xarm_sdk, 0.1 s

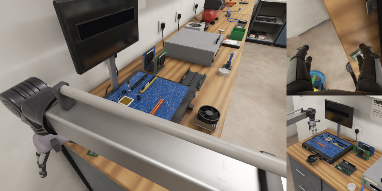R 1078 108 21, 0 -1 -100, -41 -91 0, 126, tips 19 -74 147, 18 74 147, -18 74 147, -18 -74 147. Camera 745 184 476, 40 -65 -65, -85 -52 -1
arm.set_servo_cartesian([1078.2, 107.8, 21.3, 179.8, -0.3, -24.0])
arm.set_gripper_position(850)
arm.move_thumb(18.5, -74.2, 146.5)
arm.move_index(18.4, 73.7, 146.6)
arm.move_middle(-18.4, 73.6, 146.9)
arm.move_ring(-18.4, -74.0, 147.0)

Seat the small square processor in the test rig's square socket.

arm.set_servo_cartesian([1078.2, 107.8, 20.3, 179.8, -0.3, -24.0])
arm.move_thumb(18.5, -74.2, 146.6)
arm.move_index(18.4, 74.5, 146.5)
arm.move_middle(-18.4, 73.1, 146.9)
arm.move_ring(-18.4, -74.2, 146.9)
